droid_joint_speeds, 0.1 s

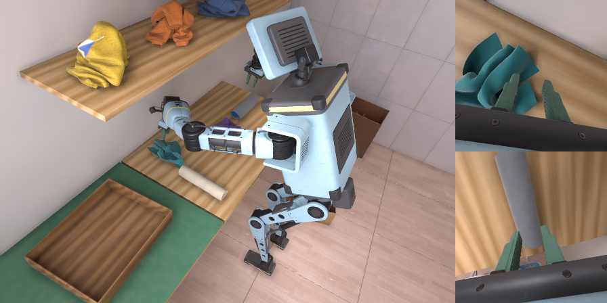R joints 88 66 -56 114 -103 96 133, 478 -358 178, 14 0 -99, 99 1 14, 30. L joints 104 21 -88 60 72 -74 53, 672 183 62, 19 5 -98, 19 -98 -1, 35. Torso joints 398. Base. Camera -139 1115 1149, 31 -65 -69, -85 -51 10

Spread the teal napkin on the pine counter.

[0.00, 0.00, 0.00, 0.00, 0.00, 0.00, 0.00, 0.73, -0.03, -0.06, 0.01, -0.12, -0.01, 0.04, -0.06, 0.68, 0.000, 0.000, 0.000, 0.00]
